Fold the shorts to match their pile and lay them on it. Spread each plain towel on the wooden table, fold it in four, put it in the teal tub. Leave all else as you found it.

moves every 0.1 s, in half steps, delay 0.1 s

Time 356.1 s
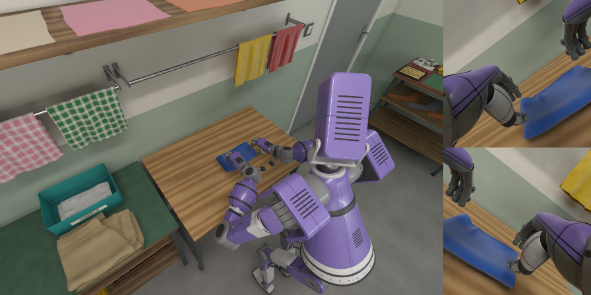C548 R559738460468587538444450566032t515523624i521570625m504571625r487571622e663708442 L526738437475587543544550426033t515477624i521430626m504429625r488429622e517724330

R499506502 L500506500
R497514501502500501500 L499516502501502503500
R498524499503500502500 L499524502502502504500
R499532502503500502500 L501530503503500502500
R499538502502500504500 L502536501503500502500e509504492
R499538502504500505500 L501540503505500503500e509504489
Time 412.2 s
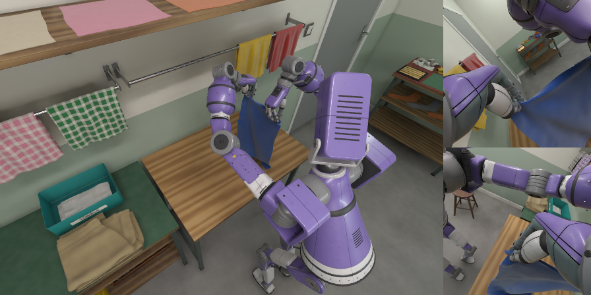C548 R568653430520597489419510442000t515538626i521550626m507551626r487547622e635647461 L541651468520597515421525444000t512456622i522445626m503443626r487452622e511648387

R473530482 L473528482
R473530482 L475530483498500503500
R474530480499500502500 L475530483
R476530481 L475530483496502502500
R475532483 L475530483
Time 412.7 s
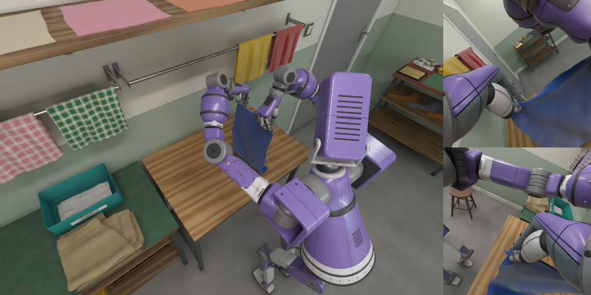C548 R561661425520597488419509442000t515538626i521550626m507551626r487547622e630651461 L534659463518597514421523443000t512456622i522445626m503443626r487452622e505655382

R476532481499500502500 L477532484498500503500
R476532481 L475532483
R477532484 L476532481498500503500
R477534484499500502500 L476532481
R478532483 L477534484496500502500
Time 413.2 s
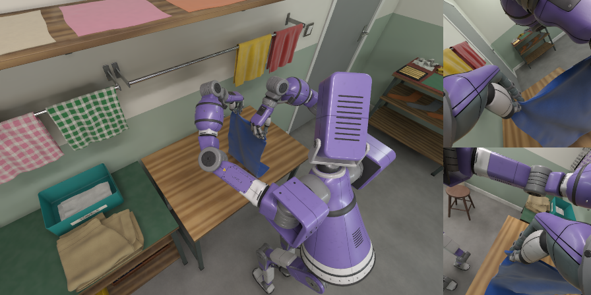C548 R554670420519597487419508442000t515538626i521550626m507551626r487547622e625656461 L527668458516598512420520443000t512456622i522445626m503443626r487452622e501660377

R476532481 L477534484
R476534481499500502500 L477534484498500503500
R475534483 L477534484
R479534485 L477534484498500503500
R478534483499500502500 L477532484
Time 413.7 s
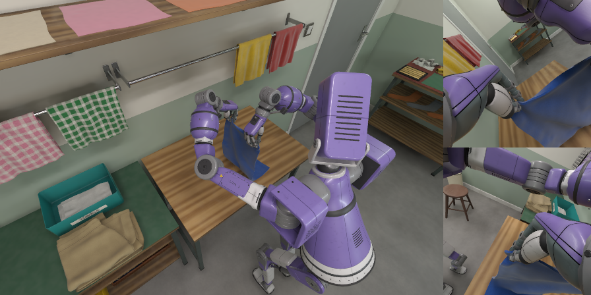C548 R547680415518598487419507442000t515537626i521550626m507551626r487547622e621661460 L521678453513599510420517443000t512456622i522445626m503443626r487452622e497666372

R478534483 L477534484496500502500
R477532484 L477534484
R477534484499502502500 L477534484498500503500
R477534484 L477532484
R478532483501500503500 L479534485499500502500
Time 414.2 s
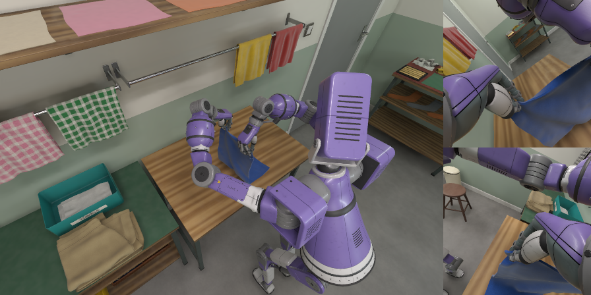C548 R541689411517598486418506442000t515537626i521550626m507551626r487547622e616666458 L514687449511599508419513443000t512456622i522445626m503443626r487452622e495671367

R478534483 L477534484498500503500
R478534483499500502500 L478534483
R479530485 L479530485496500502500
R480528486e488508493 L482526487e494502487
R485522489499500502500 L485520489
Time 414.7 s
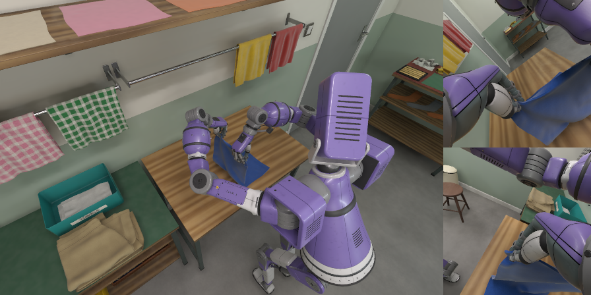C548 R534698406515598485418504442000t515537626i521550626m507551626r487547622e611671456 L508696444508599506419510442000t512456622i522445626m503443626r487452622e493675362

R490514494 L489514491499500502500
L495508497
R498502499
hold
hold
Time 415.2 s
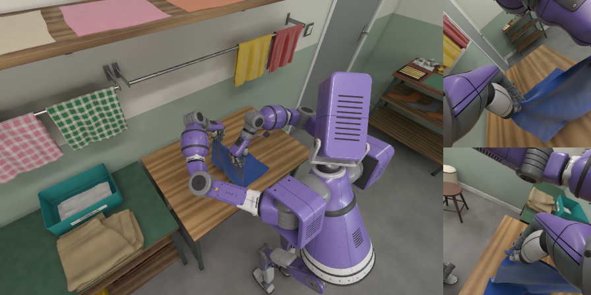C548 R532701405515598485418503442000t515537626i521550626m507551626r487547622e609672455 L505700442507600505419509442000t512456622i522445626m503443626r487452622e492675360

hold
hold
hold
hold
R507502504 L502502504
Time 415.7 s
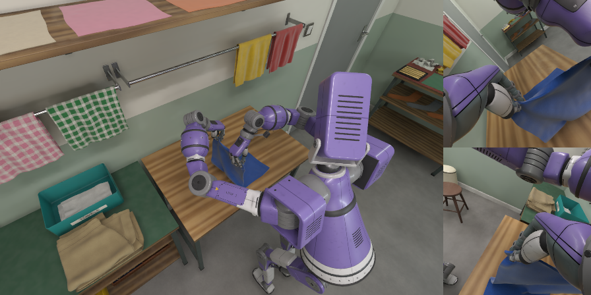C548 R532702405515598485418503442000t515537626i521550626m507551626r487547622e609672455 L505699442507600505419509442000t512456622i522445626m503443626r487452622e492675360

R513504510499498502500 L508506507
R520508514498496503500 L515510511499498502500
R526512520497496505500 L519510515
R530512524497496505500 L520512516498496503500
R533514526495496504500 L522516517498496503500
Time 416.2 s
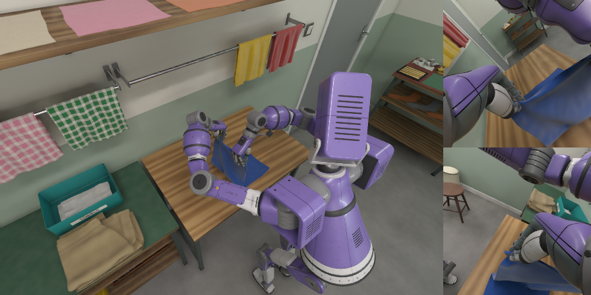C548 R536703407512598484420500441000t515537626i521550626m507551626r487547622e615675456 L508701445507600505419508441000t512456622i522445626m503443626r487452622e493676362

R533516524495496504500 L524516519499496502500
R533518524495496504500 L523518520499496502500
R530520524497498505500 L523520520499496502500
R527520525497498505500 L523522520499498502500
R528524523498498503500 L523524520499498502500
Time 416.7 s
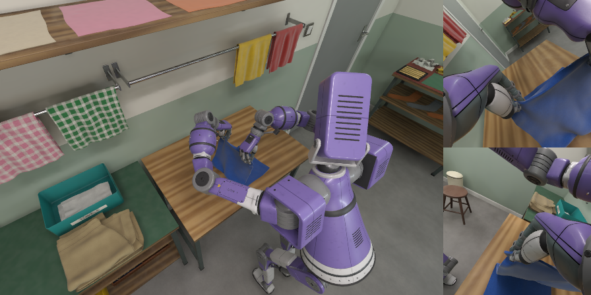C548 R544708414508598481422494438000t515538626i521550626m507551626r487547622e627680458 L515706450504600503422505438000t512456622i522445626m503443626r487452622e496678366

R526526522498498503500 L522526522499498502500
R525528524497498505500 L522528522499498502500
R524530523497498505500e538512499 L522528522499498502500
R524532523498498503500 L522530522499498502500
R525532521498498503500 L522532522499498502500
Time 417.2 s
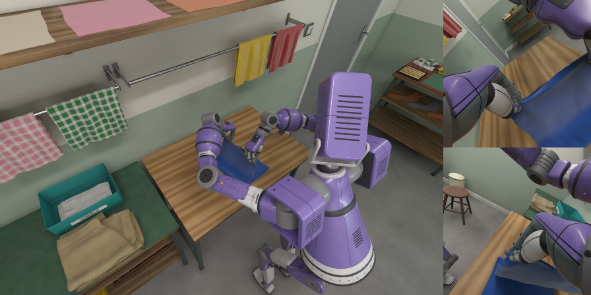C548 R551715421504598478423489437000t515538626i521550626m507551626r487547622e638685458 L521713456503600502423503437000t511456622i522445626m503443626r487452622e499681371

R523532520499498506500 L520532521500496504500
R522534522499498506500 L522532522
R522534522498498503500 L520534521499498502500
R520532521498498503500 L521534519499498502500
R521532519497498505500 L520532521499498502500
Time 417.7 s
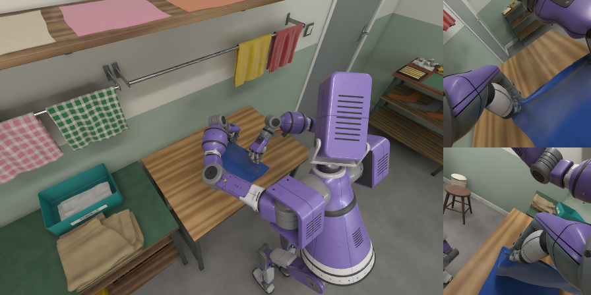C548 R557724427500597476425484436000t515538626i521550626m507551626r487547622e646689457 L527722461501600501424501435000t511456622i522445626m503443626r487452622e504684375

R523534520497498505500 L521534519499498502500e517504519
R523532520497498505500 L519534518498498503500
R519532518499498506500 L517534519
R519534518497500505500 L517534519499498502500
R519536518497500505500 L518536517498498503500
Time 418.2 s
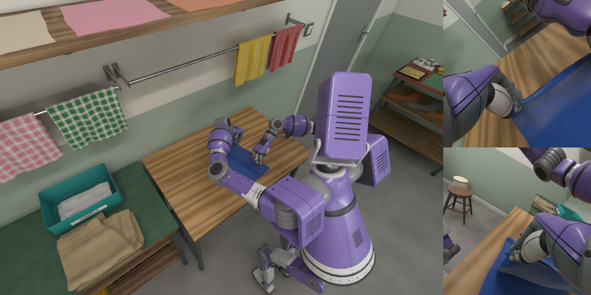C548 R563733432495596474427479435000t515538626i521550626m507551626r487547622e653693454 L532732467499600499425498434000t511456622i522445626m503443626r487452622e509686380

R519534518497498505500 L518536517
R519534518497498505500 L518536517499498502500
R519534518497500505500 L518536517498498503500
R519534515497500505500e513506494 L518536517
R517532514500498504500 L516532516499498502500
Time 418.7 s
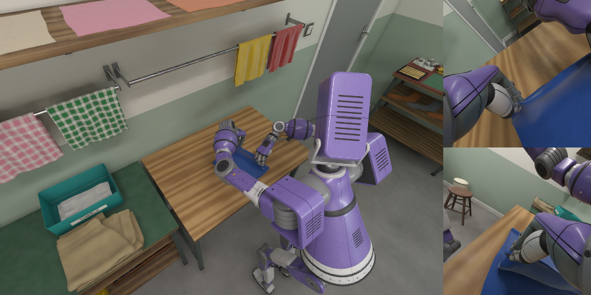C548 R568742437490595471429473435000t515538626i521550626m507551626r487547622e658697451 L537742471496600497426495433000t511456622i522446626m503444626r487452622e517689386

R515528513500498504500 L514530515499498502500
R512522511498500503500 L512524511
R509514508 L508516507499500502500
R505508503 L504508505
hold
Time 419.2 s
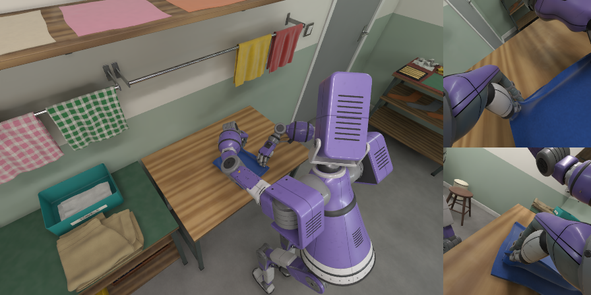C548 R572749440487594469431469435000t515538626i521550626m507551626r487547622e660699450 L541749475495600496427493432000t511456622i522446626m503444626r487452622e524690390

hold
R500500500
hold
R505500499 L504500498
R510502494t505543477 L509500496500498500500
R511500497503500499500t504534484i498483492m497491495r500502500 L508500498t507477489i498517492m502510495r500497500
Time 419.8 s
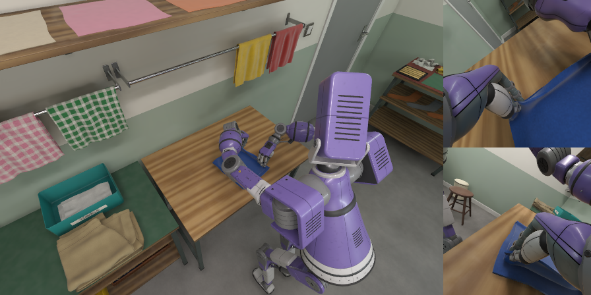C548 R573750440488594469431470435000t515538626i521550626m507551626r487547622e660699449 L541749475495600496427493432000t511456622i522446626m503444626r487452622e524690390

R507498500507500500500t501517494i499493497m497496497r500504500 L505500503t505494498i499506497m501504498r500494500
R503496502508500498500t500499498i500507499m498506499r500511500 L502498504t503510502i498494500m501496500r500490500
R503496502509500496500t501503499i500501500m500502500r500504500 L503496502t503508502i497498499m500500499r500493500
R503496502509502496500t501498499i500506499m500507500r500506500 L503496502t503513502i498493499m500495499r500491500
R503496502509502496500m500503500 L503498502501500498500t501506501i499497500m500498500r500496500
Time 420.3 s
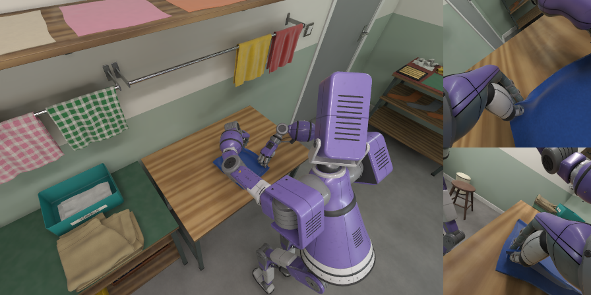C548 R574749440490596476430476433002t514538625i521555626m504555625r487555622e663697450 L543749475495600495428493431007t515464624i521442625m504442625r487442622e524690390

R503496502507500495500t501492499i500510498m500508500r500508500 L503498502502500497500t500507500i500493500m500493500r500493500
R502496501507500495500t500497500i500503500m500502500r500502500 L503498502502500497500t500502500i500498501m500497501r500497500
R502496501507500495500t500494500i500505501m500506500r500506500 L503498502502500497500t500506500i501493500m500493500r500493500
R502496501509500496500 L503498502504500498500t500502500i500498500m500498500r500498500
R502496501509500496500t500491500i500508500m500509500r500509500 L502498504504500498500t500507500i500493500m500494500r500493500
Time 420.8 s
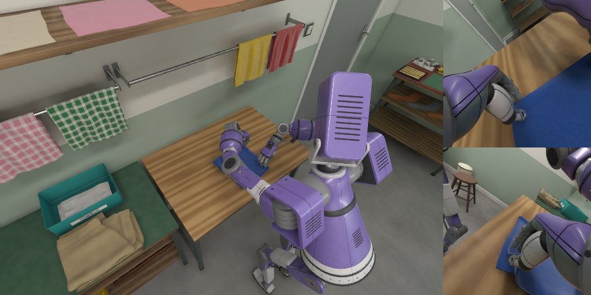C548 R575748441494598483429484432017t515531624i521563625m504563625r487563622e663695451 L544748476498600497427497431024t515473625i521434625m504433625r487433622e524691390

R502496501508500493500t500498500i500502500m500502500r500502500 L501496503t500502500i500498500m500499500r500498500
R502496504508502493500t500494500i500506500m500505500r500506500 L503496502502500497500t500506500i500494500m500494500r500494500
R501496503507502495500t500491500i500509500m500508500r500509500 Lt500507500i500494500m500493500r500494500
Ri500508500 Lt500506500
L499498502
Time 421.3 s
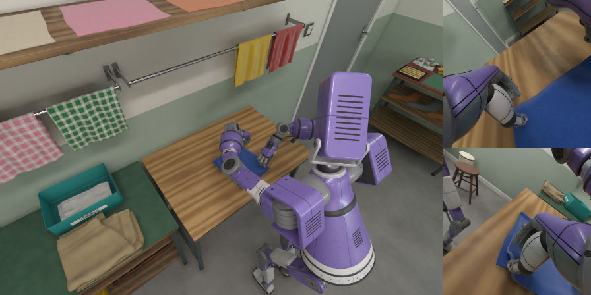C548 R576747442498600491427493432038t515520624i521574625m504573625r487574622e663693452 L544747476500600499427499431040t515481625i521426625m504425625r487425622e524691389

hold
hold
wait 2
R498486503502504501500 L494486494501496498500
R495468509504510500500t500502500i500499500r500499500 L488468489503490499500t500499500m500501500
R489448515507516500500t500501500 L479450481502484501500e447490467
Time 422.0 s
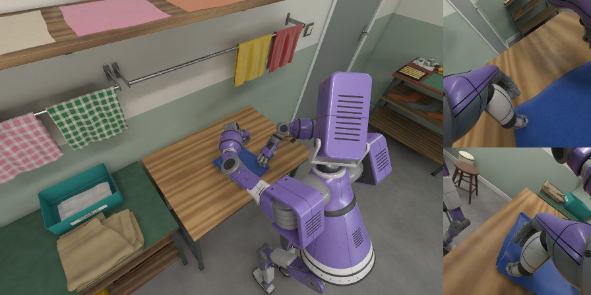C548 R576746442498600491427493433044t515517624i521576625m504576625r487577622e664692452 L544746476500600500428500430044t515483625i521424625m504424626r487424622e522691389

R484440520509522501500e507468511 L472442477500478500500e444482465
R480452526507528500500 L464452474498472499500
R479472527505532499500 L460472472498468499500
R474484529504534498500 L456486468498468499500
R471490530501534498500 L455492467498468499500
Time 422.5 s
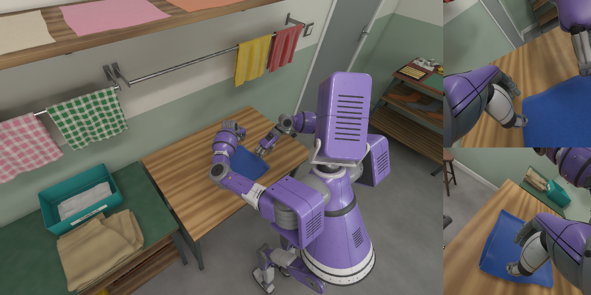C548 R571734448498600499413497451042t515518624i521575625m504576625r487576622e665686454 L536734470500600500446500416042t515482625i521424625m504424625r487423622e509689378

R469494530501536498500 L450494466497466501500
R469494530502536497500 L450496466497464501500
R469496530502536497500 L455498467497464501500
R467498529502536497500 L458498469497466501500
R468498528502534497500 L462498473498466499500
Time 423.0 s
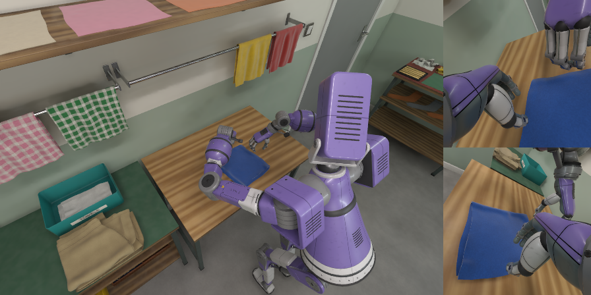C548 R563732457501600500402501482042t515518624i521575625m504576625r487576622e659686456 L523732461500600498476498403042t515482625i521424625m504424625r487423622e500689366

R467498529502536497500 L466500478498466499500
R467500529501536498500 L473502482497466501500e489496482
R467504529499536497500e466500506 L479502488497466501500
R467510529499536497500 L483508490497466501500
R467512529500536500500 L486516492498468499500
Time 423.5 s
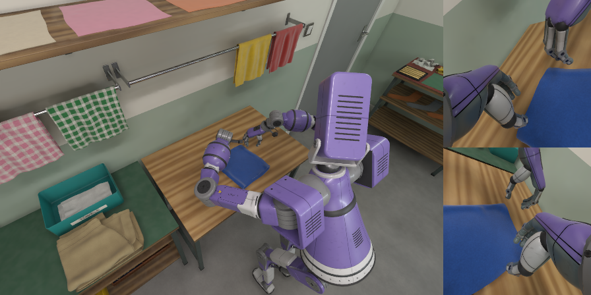C548 R554732465504600499401504516042t515518624i521575625m504576625r487576622e650687457 L514732455501600497508497400042t515482625i521424625m504424625r487423622e496689360

R466516527500534500500 L488518493498468499500
R466520527501534498500 L488520493498468499500
R466524527501536498500 L487522495497468501500
R466524527501534498500 L489524496497468501500
R470522524501532498500 L490522497498470499500
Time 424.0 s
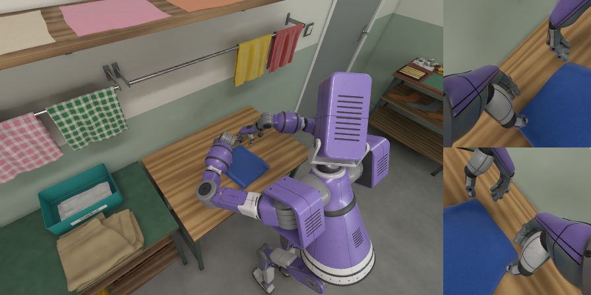C548 R545737473505600497413506548042t515518624i521575625m504576625r487576622e639690456 L511737453503600495539495408042t515482625i521424625m504424625r487423622e498693360

R474520522500530500500 L491518495498474499500
R477514516500522500500 L491514495499480502500
R484508512501516498500 L493510496499486502500
R492504507 L497506498500492500500
L500502500
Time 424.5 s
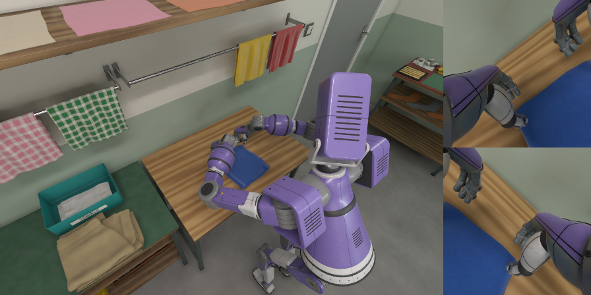C548 R538741478505600495427507568042t515518624i521575625m504576625r487576622e629693454 L508742452504600495558494419042t515482625i521424625m504424625r487423622e500696361

hold
hold
R498512499499504502500 L500512504498502499500
R497526501499506502500 L498524508498504499500
R497532501500506500500 L499530506500504500500e503502502
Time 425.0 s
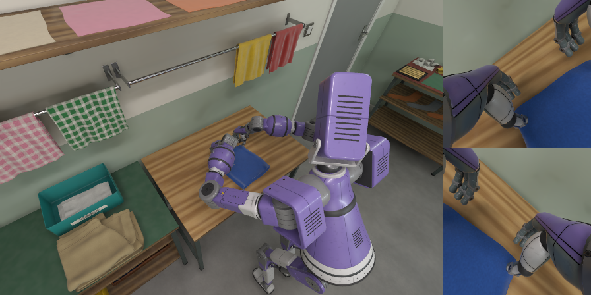C548 R537743478505600495429507570042t515518624i521575625m504576625r487576622e628694454 L508744452505600494558493419042t515482625i521424625m504424625r487423622e501696361

R497530501500508500500 L497530505499504502500
R498530499 L496528502
R500532500500502500500 L500532500500502500500
R500530500e499506497 L500530500
R501528498 L500528500
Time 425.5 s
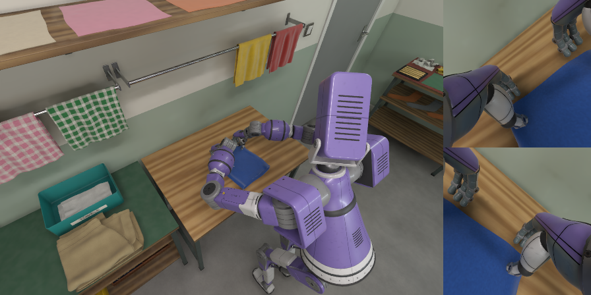C548 R537752478504600495432507573042t515518624i521575625m504576625r487576622e627697451 L508752453504600494556493418042t515482625i521424625m504425625r487423622e502698362

R500516500 L500518500
hold
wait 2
R500502500
R500504500 L500504500t500501500
R500506500 L500506500
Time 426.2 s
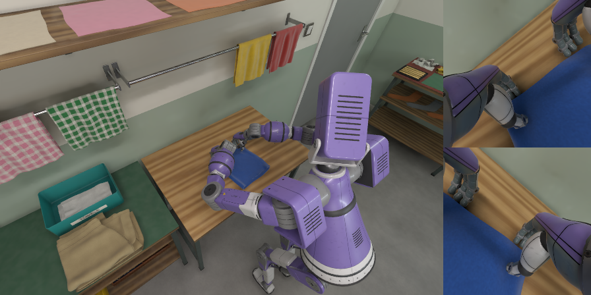C548 R537755478504600495432507573042t515518624i521575625m504576625r487576622e626698451 L508755453504600494556493418042t515482625i521424625m504425625r487423622e503700362

R500508500 L503508499
L501508498
R500506500i500501500
R503506499t501504500i500498500m500499500r500496500 Lt500498500i500502500m500501500r500505500
R504506498498500499500t501515498i500492499m500496499r500494500 L501508498498500499500t501490498i500506499m500503499r500506500
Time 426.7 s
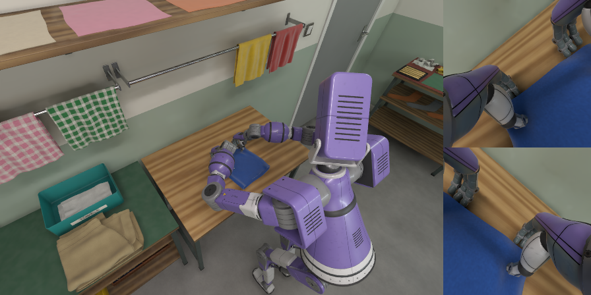C548 R537756478504600495432507573043t515518624i521575625m504576625r487576622e626698451 L508756453504600494556493418042t515482624i521424625m504425625r487424622e503700362

R504508498t503528493i499484497m500492498 L502508497497500498500t502481496i500511498m500506498r500505500
R503506499499500497500t504536487i499479494m500488497r500496500 L503508495t503469491i500518496m500509497r500503500
R503506499t503529489i499483495m500489498r500495500 L502506497498500499500t503472490i500516496m500510498r500503500
R501504498498500499500t501512496i500490497r500493500 L501504498498500499500t502479492i500513497m500509499r500505500
Rt500505499i500493499m500497500r500494500 L502504497497500498500t500491498i500509498r500506500
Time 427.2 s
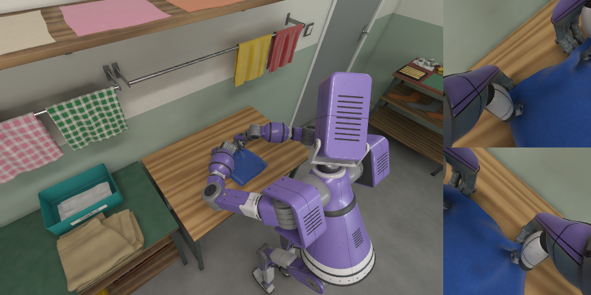C548 R538756477506600494432509572006t516542619i520562623m504564623r487567622e626699451 L508756452505600493556491418004t517456618i521438623m504435623r487431622e503700361

R504506498498500499500t500501501i500494500m500498501r500495500 L502506497t500497500i499506499m500503500r500506500
R504506498498500496500t500499501i500495500 L503506495t499499500i499505499r500503500
R505508496t499495502i500499500m500500501r500501500 L503508495497500498500t499506502i500502500m500500501r500499500
R505508496t499491503i500501500m500501500r500503500 L501508494t498513504i500499501m500499501
R506508494497500498500t499489503i500503500m500501500r500504500 L503508495497500498500t498515505i500497502m500498501r500497500
